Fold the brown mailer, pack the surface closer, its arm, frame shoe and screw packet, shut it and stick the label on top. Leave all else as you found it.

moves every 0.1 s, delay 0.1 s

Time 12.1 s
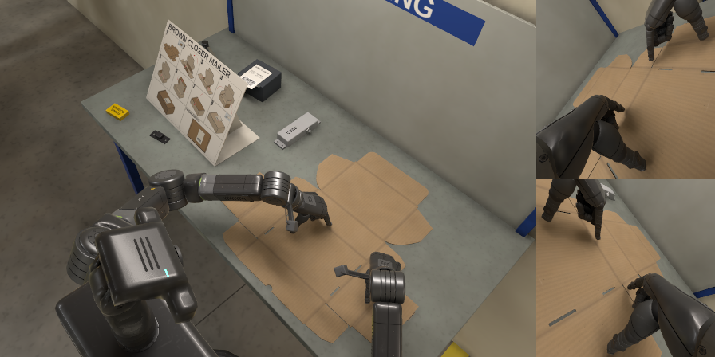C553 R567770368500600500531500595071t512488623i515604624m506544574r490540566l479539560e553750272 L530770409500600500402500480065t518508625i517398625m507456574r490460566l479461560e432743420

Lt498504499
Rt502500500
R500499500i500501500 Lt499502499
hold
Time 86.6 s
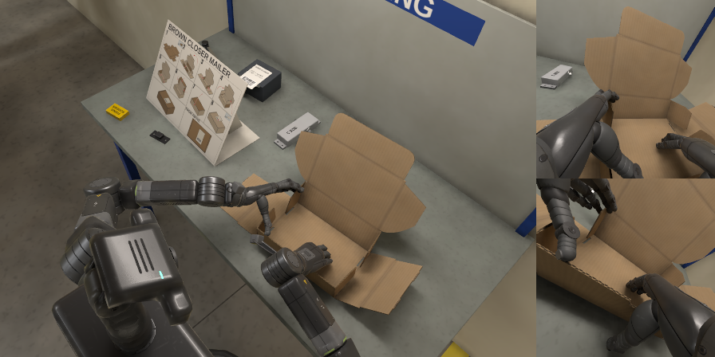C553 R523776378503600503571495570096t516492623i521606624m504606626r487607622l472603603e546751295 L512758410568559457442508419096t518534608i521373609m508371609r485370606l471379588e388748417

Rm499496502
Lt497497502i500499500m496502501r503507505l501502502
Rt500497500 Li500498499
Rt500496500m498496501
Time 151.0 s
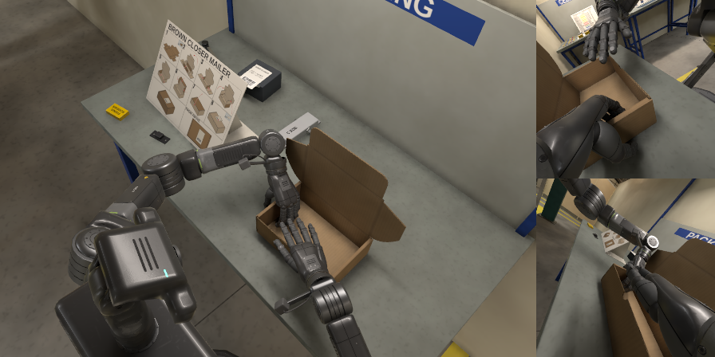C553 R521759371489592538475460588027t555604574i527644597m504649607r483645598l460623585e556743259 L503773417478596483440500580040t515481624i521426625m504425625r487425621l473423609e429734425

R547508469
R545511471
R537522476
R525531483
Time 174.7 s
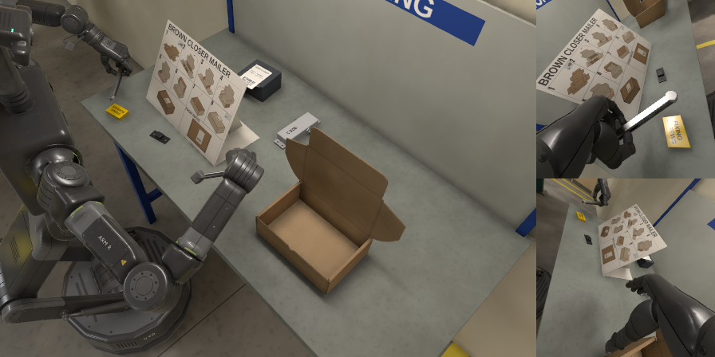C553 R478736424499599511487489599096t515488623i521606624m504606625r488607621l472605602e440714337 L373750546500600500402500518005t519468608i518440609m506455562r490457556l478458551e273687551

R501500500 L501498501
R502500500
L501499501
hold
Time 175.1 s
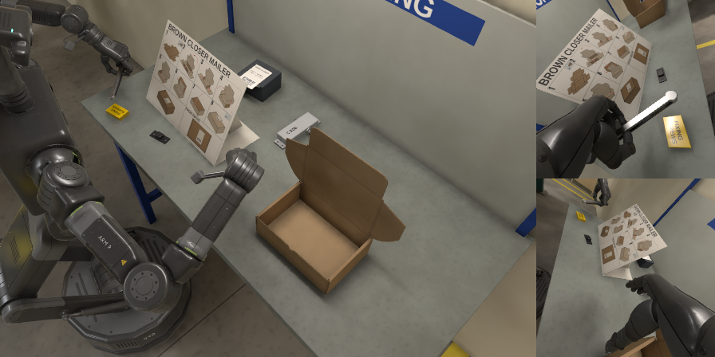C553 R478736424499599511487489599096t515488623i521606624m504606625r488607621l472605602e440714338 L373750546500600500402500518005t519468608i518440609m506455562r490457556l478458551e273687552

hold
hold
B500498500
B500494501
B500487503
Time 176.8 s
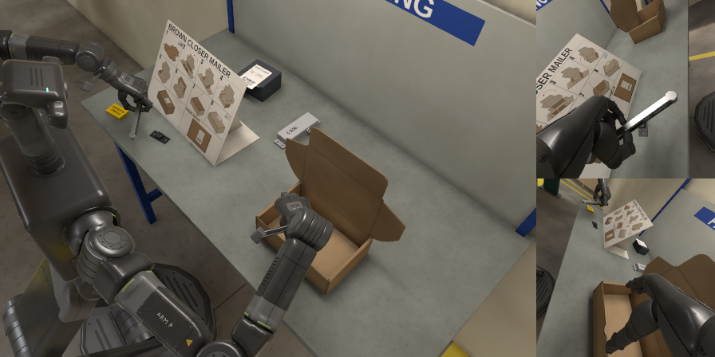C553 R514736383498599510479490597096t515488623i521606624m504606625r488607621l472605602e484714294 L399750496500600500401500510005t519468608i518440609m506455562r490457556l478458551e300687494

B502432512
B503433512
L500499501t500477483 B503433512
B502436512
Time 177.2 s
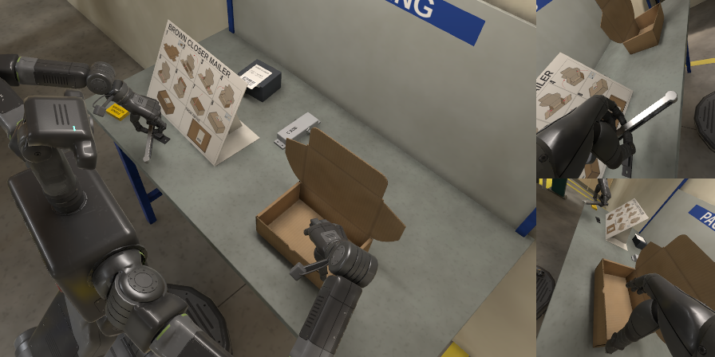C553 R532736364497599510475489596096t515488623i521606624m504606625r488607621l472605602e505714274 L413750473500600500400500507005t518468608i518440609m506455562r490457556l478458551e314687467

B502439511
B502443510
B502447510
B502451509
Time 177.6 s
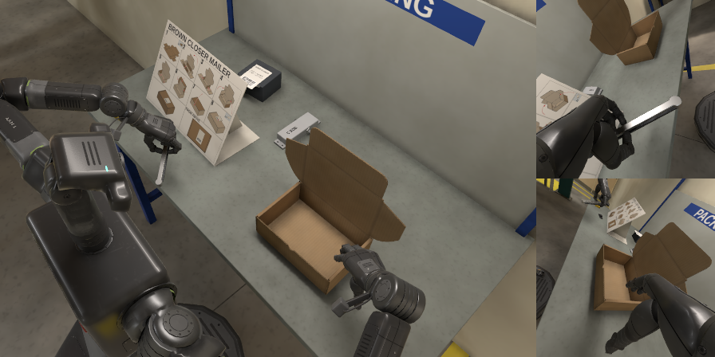C553 R548736349497599510472489595096t515488623i521606624m504606625r488607621l472605602e524714258 L426750454500600500400500504005t516468608i518440609m506455562r490457556l478458551e327687445

B502456508
B501463507
B501469506
B501475504
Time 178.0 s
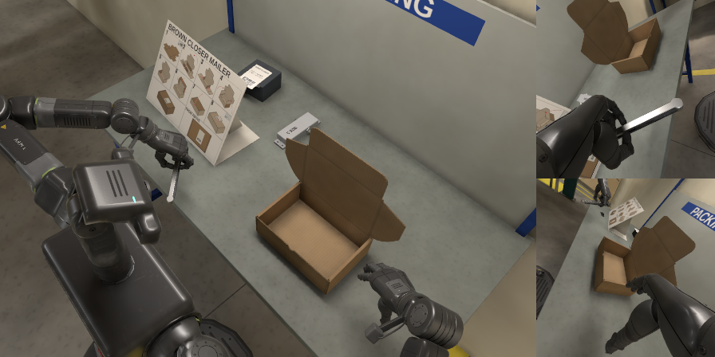C553 R559736339497599510470489595096t515488623i521606624m504606625r488607621l472605602e537714248 L435750441500600500400500501005t516467608i518440609m506455562r490457556l478458551e336687430

B501482503
B500489502
hold
hold
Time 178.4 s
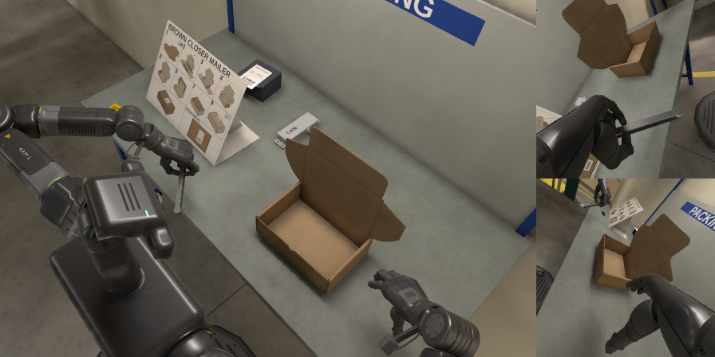C553 R563736335497599510469489595096t515488623i521606624m504606625r488607621l472605602e541714244 L438750437500600500400500501005t515467608i518440609m506455562r490457556l478458551e339687425

hold
hold
hold
L505498498
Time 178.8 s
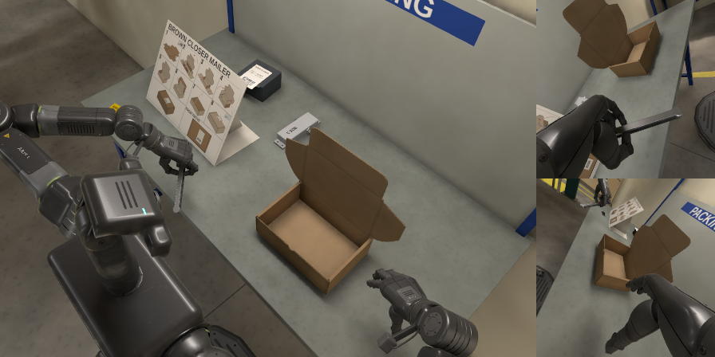C553 R562736336497599510469490595096t515488623i521606624m504606625r488607621l472605602e541714245 L438750438500600500400500501005t516467607i518440609m506455562r490457556l478458551e339687426

L521498491500496500500
L540499483500493501500
L551499479500491500500
L553497481500489500500
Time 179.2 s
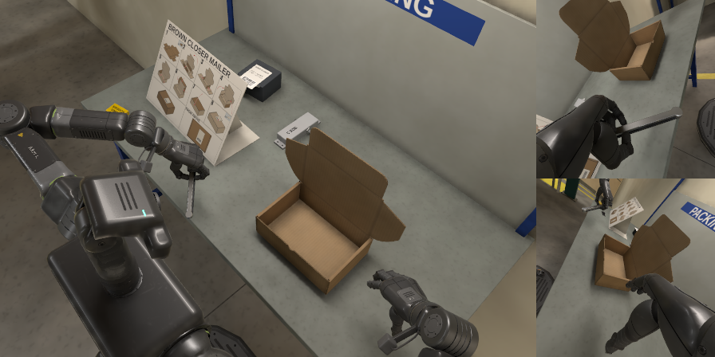C553 R562736336497599510469490595096t515488623i521606624m504606625r488607621l472605602e541714244 L451750432499600500400499493005t515467607i518440609m506455562r490457556l478458551e349702439

L552496480500489499500e575576539
L552496480500489499500e584559528
L552496478500490500500e589545519
L552497477500490501500e588531511
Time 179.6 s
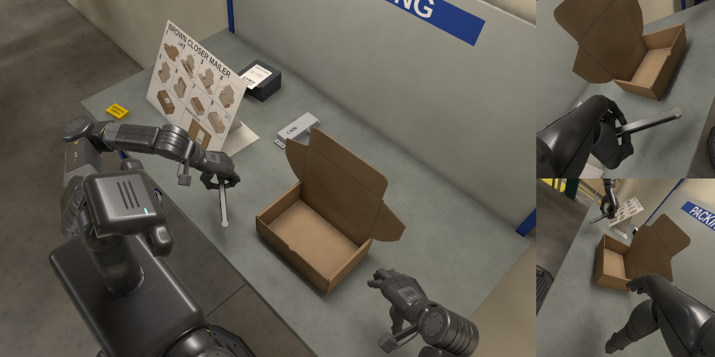C553 R563736336497599510469490595096t515488623i521606624m504606625r488607621l472605602e541714245 L472749424500600499403500477005t515467607i518440609m506455562r490457556l478458551e382729451

L551497477501490500500
L551497479501490500500
L551498479501490500500
L550499479500490500500
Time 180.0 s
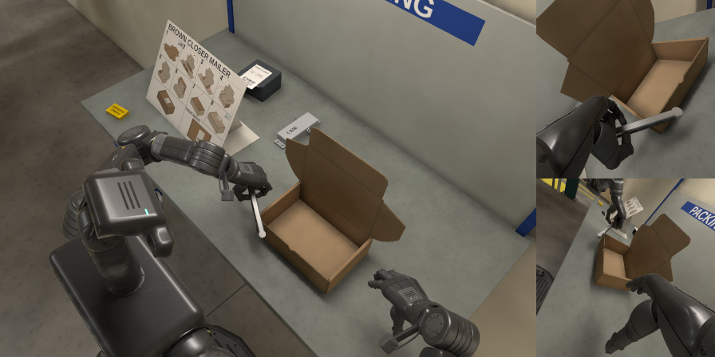C553 R563736336497599510469490595096t515488623i521606624m504606625r488607621l472605602e541714244 L494748415500600500407500463005t515467607i518440609m506455562r490457556l478458551e416735450

L550500481500489500500
L551501482500488500500
L552503485501487499500t505478484i505523483
L551507487501485499500
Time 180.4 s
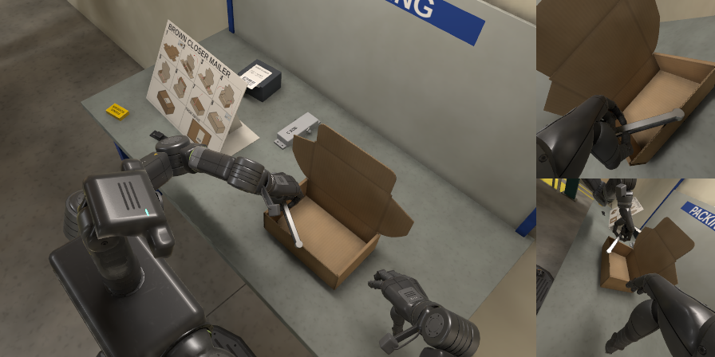C553 R563736336497599510469490595096t515488623i521606624m504606625r488607621l472605602e541714245 L516749407499600499414499448005t515467607i518439610m506455562r490457556l478458551e440735441

L549512493501483499500e541490476
L543515497500483500500e533480483
L526510501500489499500e520483491
hold
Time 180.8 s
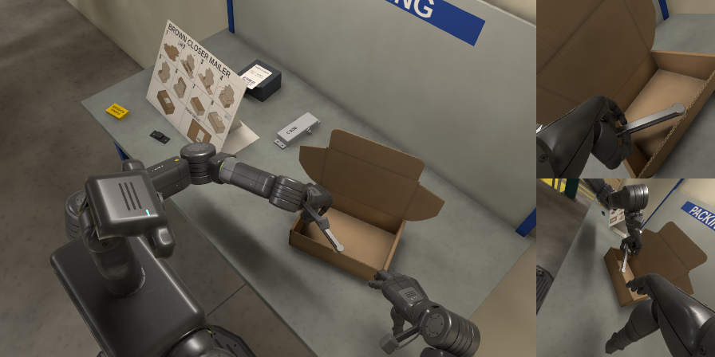C553 R563737336496599510470489595096t515488623i521606624m504606625r488607621l472605602e541714245 L534755404499600500427499431005t516467607i519440610m506455562r490457556l478458551e454729433

L498499502500499499500
hold
hold
hold
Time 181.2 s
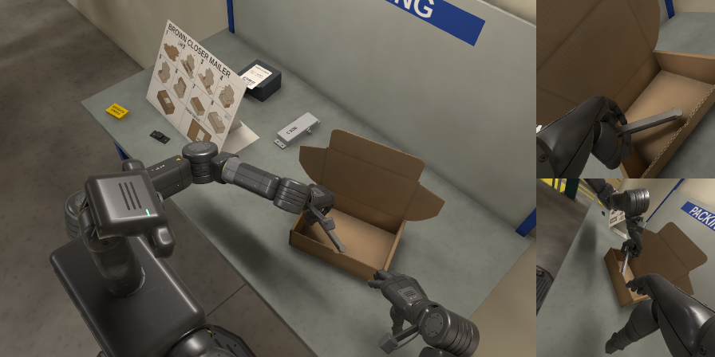C553 R563736336497599510469489595096t515488623i521606624m504606625r488607621l472605602e541714245 L533755405500600500428500430005t516467607i519440610m506455562r490457556l478458551e454729433

hold
L498498500
hold
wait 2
L509499500500496500500e509491495
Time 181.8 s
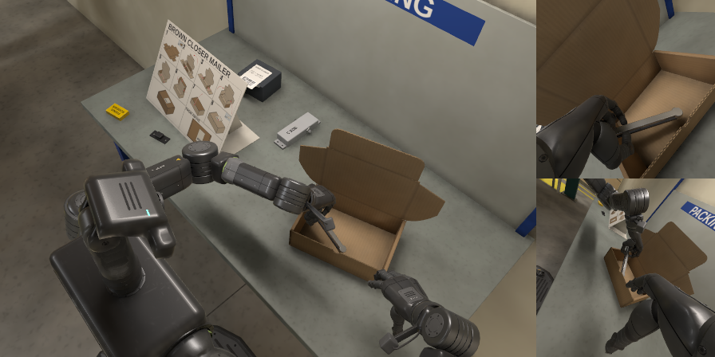C553 R563736336497599510469489595096t515488623i521606624m504606625r488607621l472605602e541714245 L533755405500600500428500431005t516467607i519440610m506455562r490457556l478458551e454729433

L520499502500491500500e517483489
L526498502500489500500e521484484
L526499503500489499500e521490481
L525500503500489499500t505478485i505523482e521492479
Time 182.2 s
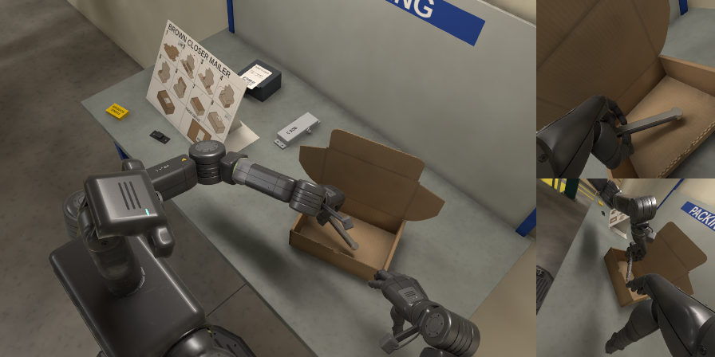C553 R563737336497599510469489595096t515488623i521606624m504606625r488607621l472605602e541714245 L543756406499600500438499421005t516467607i519440610m506455562r490457556l478458551e461724427

L525499503500489499500e521487478
L525499502500489500500e522481476
L523499502501490500500e520481476
L514498502501494499500e513488484
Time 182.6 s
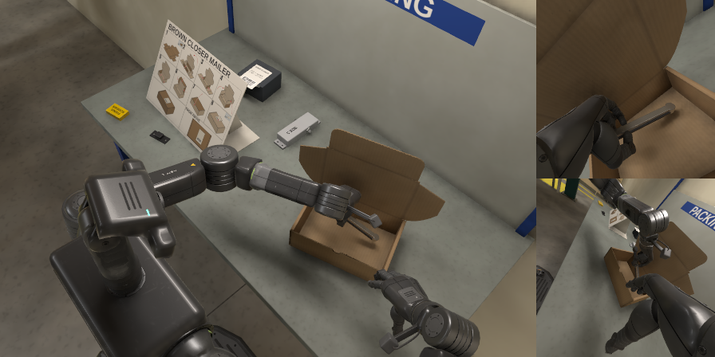C553 R563737336497599510469490595096t515488623i521606624m504606625r488607621l472605602e541714245 L554756407499600500451499413005t519468608i518440609m506455562r490457556l478458551e470717418

Le504495495
hold
hold
hold
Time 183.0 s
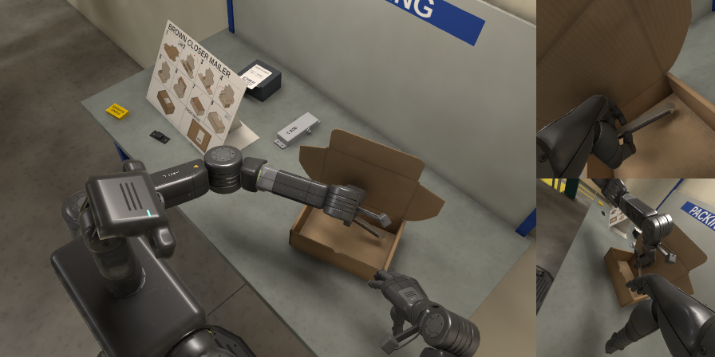C553 R563736336497599510469490595096t515488623i521606624m504606625r488607621l472605602e541714245 L555756407500600500453500412005t519468608i518440609m506455562r490457556l478458551e471716417

hold
hold
hold
L498497500
hold
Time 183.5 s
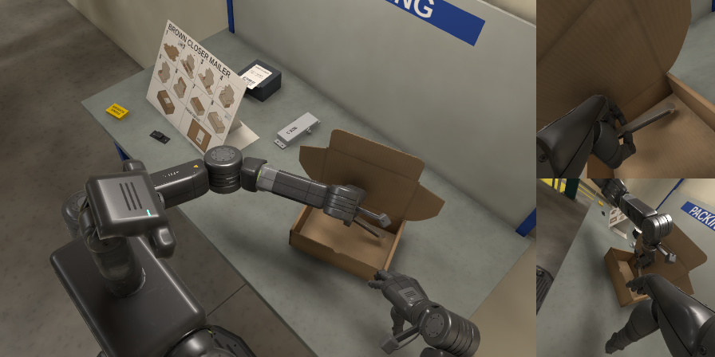C553 R563736336497599510469489595096t515488623i521606624m504606625r488607621l472605602e541714245 L555756407500600500453500412005t519468608i518440609m506455562r490457556l478458551e471716417

hold
hold
L499520500e500502499
L499540500e500503499
L498539500e500506499
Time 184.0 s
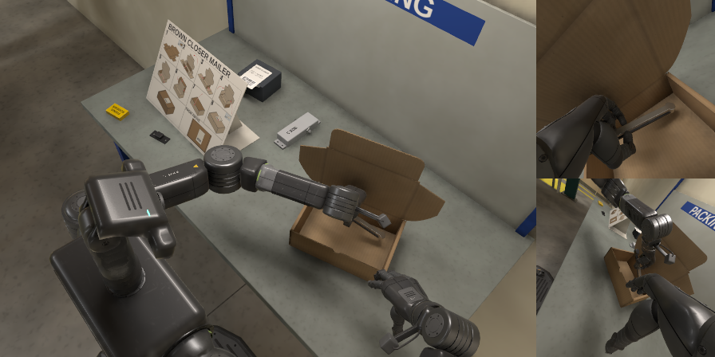C553 R563736336497599510469489595096t515488623i521606624m504606625r488607621l472605602e541714244 L556762407500600500453500412005t519468608i518440609m506455562r490457556l478458551e470717417

L498523500e500506498
L498514500
L498513500t500477484i505522483
L499515500
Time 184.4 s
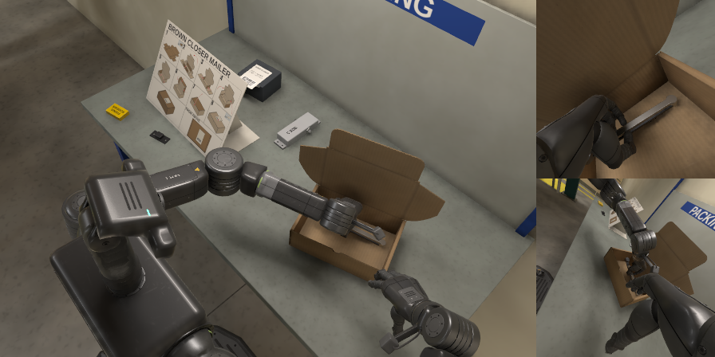C553 R563736336497599510469489595096t515488623i521606624m504606625r488607621l472605602e541714244 L555772407500600500453500412005t520468608i518440609m506455562r490457556l478458551e470720416

L499514500
L499512500
L498510500
L498505500
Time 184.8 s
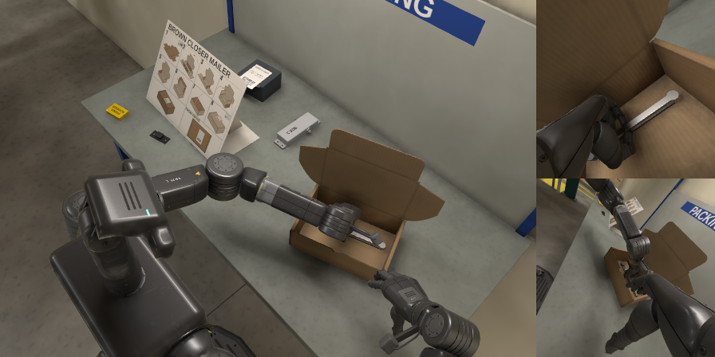C553 R563737336497599510469489595096t515488623i521606624m504606625r488607621l472605602e541714245 L556779407500600500453500412005t518468607i518440609m506455562r490457556l478458551e470723415

hold
hold
Rt500502501i500498501m500497500r500496500l500498501 L498504500t501483490i503518488
Rt500508501i500492501m500492500r500491500l500494504 Lt500494497i501507497
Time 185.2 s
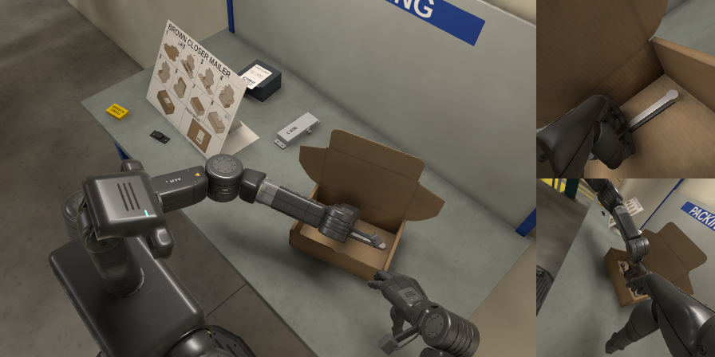C553 R563736336497599510469489595096t516488623i521605624m504606625r488606621l472604602e541714245 L556779407500600500453500412005t518468607i519440609m506455562r490457556l478458551e470723415

Rt499512501i500489501m500489500r500487500l501491505 Lt500501500i499500500
Rt499513501i500487500m500488500r500487500 Li500499500
Ri500489500m500488500r500487500l501492504 L498504500t500502500i500498500
Rt500505500i500488500m500488500r500487500l500491503 Lt500503500i500497500
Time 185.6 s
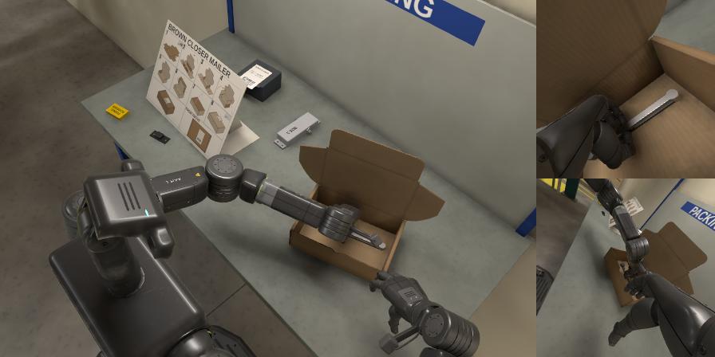C553 R563737336497599510469489595074t515502626i521590625m504592625r488590621l473595607e541714245 L556779407500600500453500412007t518469607i519439608m506455562r490457556l478458551e470723415

Ri500488500m500488500r500488500l500490502 Lt500507501i499493500m500501502r500501501l500501501
Rt500501498i500488500m500488500r500489500l500488501 Lt499507500i499492500m500501506r500500503l500500503
Rt500507499i500495500m500495500r500495500 Li498492500r500501504l500501504
Rt500511500i500495500m500495500r500496500l499496498 Lt498504500m500500506r500502507l501503504
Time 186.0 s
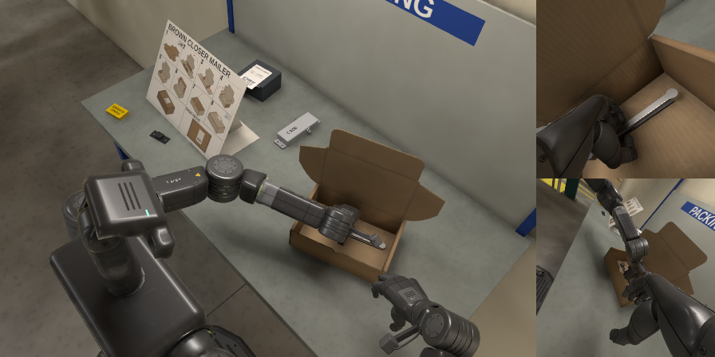C553 R563736336497599510469489595056t515506624i521577625m504578626r488576621l473579611e541714245 L556780407500600500453500412016t518475607i518432607m506456567r490458559l478459554e470724415

Rt500512500m500497500l499502499 Lt499500500i499499500m500501507r500502507l501502506
Rt500503500i500497500l500499499 Lt500495499i501505499m500501505r500501504l501501504
Rt501516498i500490499m500493499l500498500 Lt501486496i502513496m500501500r500500499l501499500
Rt500503500i500500499m500499500 Lt502479492i504519491m500500497r500500497
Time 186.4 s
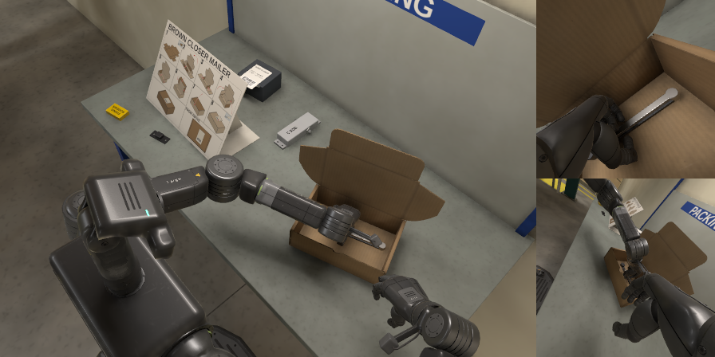C553 R563736336497599510469489595041t515517624i521572625m504574625r488575621l473578609e541714245 L555780407500600500453500412010t517471605i518436606m506457573r490460564l479461558e470724415

Rt501512498i500496499m500497499 Li503515493m500500497r500500497l501500497
Rt500496500i500505500m500503500 Lt499505501i498494503m500499503r500500502l500500502
Rt500497501i500503501m500502500 Lt499507502i497493503r500500502l500500502
Lt499508502i497492503l500500503
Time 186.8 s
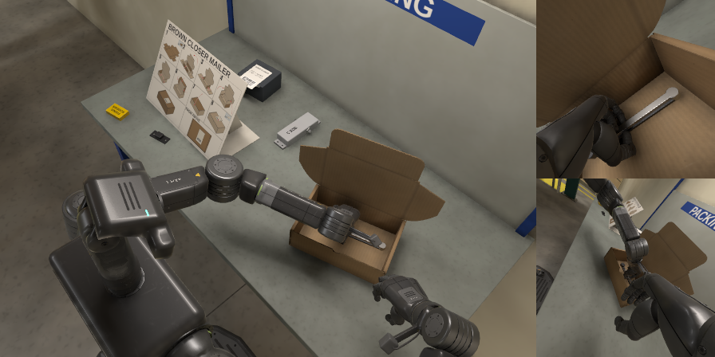C553 R563736336497599510469489595037t515521624i521573625m504574625r488575621l472577609e541714245 L555780407500600500453500412009t517471605i518436607m506456573r490460564l479461558e470724415

L499498500t500504501i498493502m500500501r500500502
L498490501t500501500
R499499503500499500500 L498479500t500499500
R504501514499493499500 L497463497i500501500
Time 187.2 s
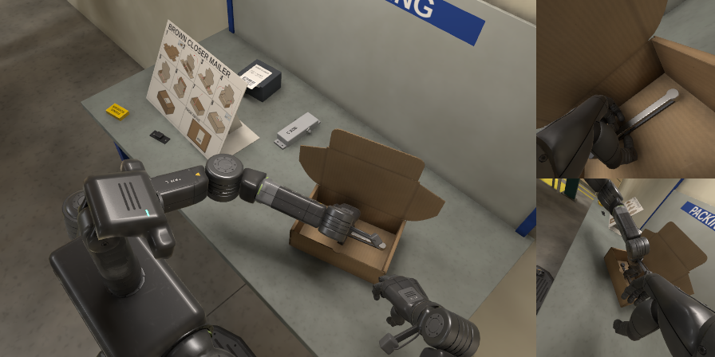C553 R563737336496599510469489594040t515519625i521574626m504574625r488575621l472577609e541714245 L555776407500600500453500412017t517474607i517429609m506456574r490460566l479461559e470722416

R508503527499486498500 L495451495t500499500i501503499e503474505
R511505535498483498500 L492446495e502467507
R511505536498482498500 L487448497500502500500i500502499e495463513
R511505535498482498500 L473461504500505500500e482472527
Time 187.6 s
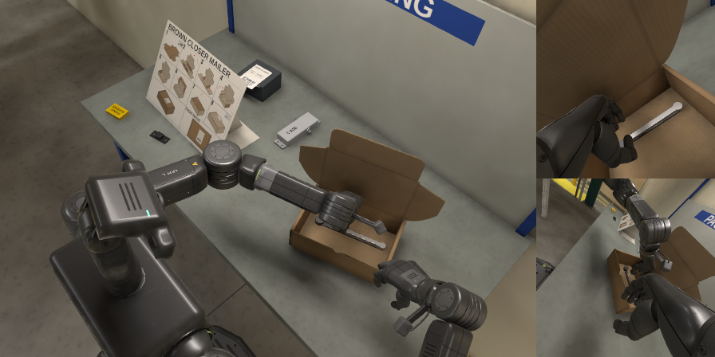C553 R568739349496600507449492586040t515519625i521574626m504574625r488575621l472577609e550720264 L553756405500600500452500412014t517474607i517432608m506456574r490460566l479461559e469710420

R511505534498483498500 L458475513501508499500e469485540
R511505535498483498500 L449487519501510499500e459495546
R511504535498483497500 L447491520501511499500
R511505535498482497500 L447493520501512499500
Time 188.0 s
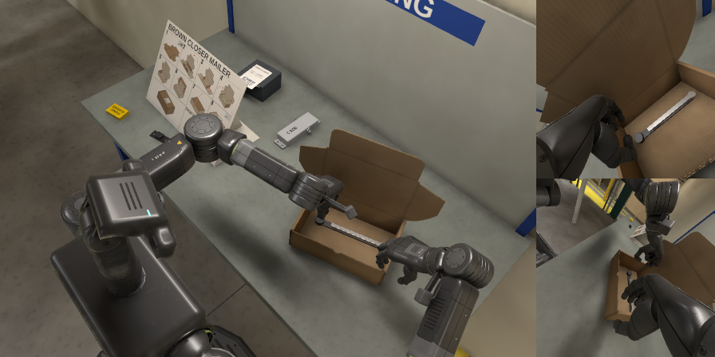C553 R573741363497600504429495570040t515519625i521574626m504574625r488575621l472577609e554720287 L534749412503600502441503419014t517473606i517432608m506456574r490460566l479461559e454706438

R511505534498482498500 L448493520501512499500
R510508532498483498500 L449493520501511499500e447498530
R509513528498483498500 L449493519501511499500
R507520521499484498500 L451493518501510499500e444504521
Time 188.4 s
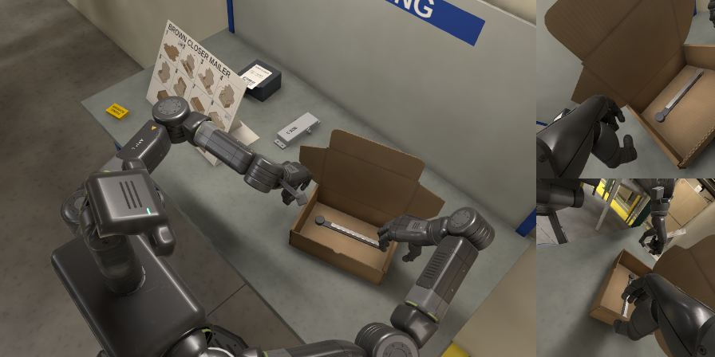C553 R578746376498600500413499550040t515519625i521574626m504574625r488575621l472577609e552713312 L514746420505600503429506430014t517473606i517432608m506456574r490460566l479461559e431705451

R505527514500485498500 L454494517501510499500
R504532507500489499500 L454494518501510499500
R501534502 L452493519501510499500
R499534500 L450493519501510499500
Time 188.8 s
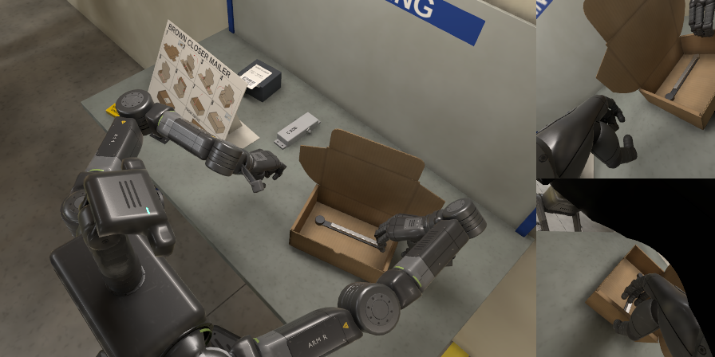C553 R580758381499600500407499536040t515519625i521574626m504574625r488575621l472577609e546711327 L494743428508600504420509441014t517473606i517432608m506456574r490460566l479461559e406707457

R499536498 L449492519501511499500
R499527499 L448492519501511499500
L448492520501511498500
R500501499 L449493520502511498500
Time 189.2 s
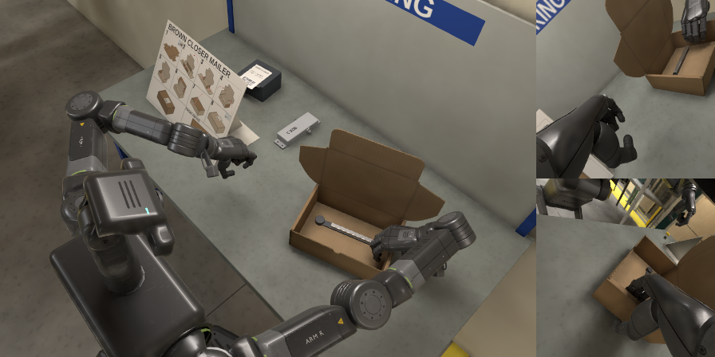C553 R580769380499600500407499536040t515519625i521574626m504574625r488575621l472577609e544715330 L473741437511599505412512455014t517473606i517432608m506456574r490460566l479461559e373706452

L449493519502511499500
L462494514501508499500
L482496507
hold
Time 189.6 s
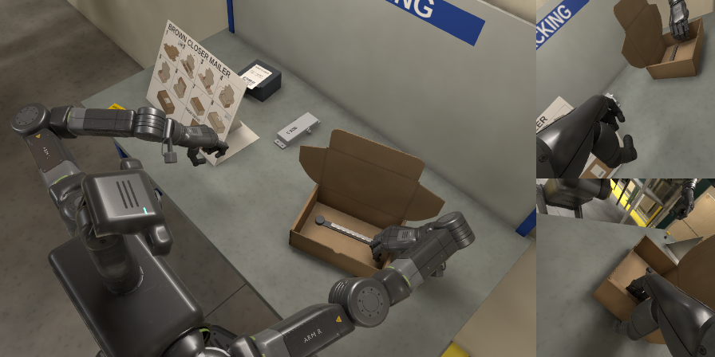C553 R580769380500600500407500536040t515519625i521574626m504574625r488575621l472577609e544715331 L458739443514599505407515465014t517473606i517432608m506456574r490460566l479461559e351704440

hold
hold
hold
hold
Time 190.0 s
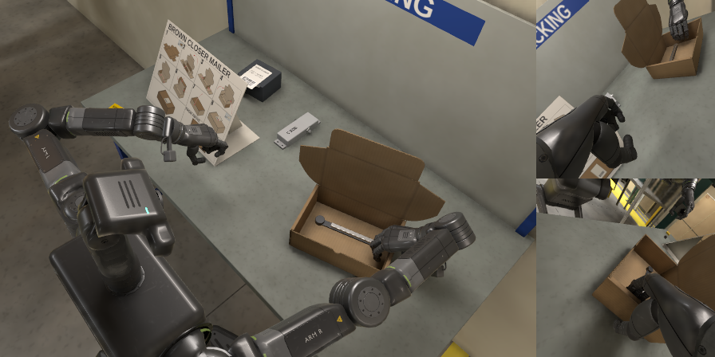C553 R580769380500600500407500536040t515519625i521574626m504574625r488575621l472577609e544715330 L459739443513599505407514465014t517473606i517432608m506456574r490460566l479461559e352704441

L499499497500501500500
hold
hold
hold
Rt500506500i500494500m500495500r500495500l500495500
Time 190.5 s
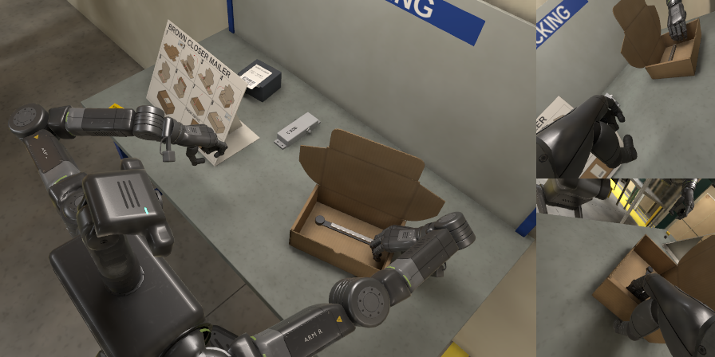C553 R580769380500600500407500536040t515519625i521574626m504574625r488575621l472577609e544715330 L458739443513599505407514466014t517473606i517432608m506456574r490460566l479461559e351704441

hold
Rt500506500i500494500m500495500r500495500
Rt500506500i500494500m500495500r500495500l500495500
Rt500505500i500494500m500495500r500495500l500495500
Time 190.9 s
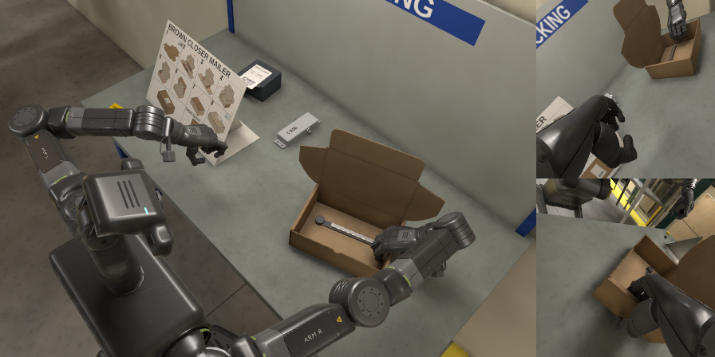C553 R580769380500600500407500536026t515526625i521567626m504569625r488569621l472571609e544715330 L458739443513599505407514466014t517473606i517432608m506456574r490460566l479461559e351704441

Rt500505500i500494500m500495500r500495500l500495500
Rt500505500i500494500m500495500r500495500l500495500
Rt499505500i500494500m500495500r500495500l500495500
Rt499506500i500494500m500495500r500495500l500494500
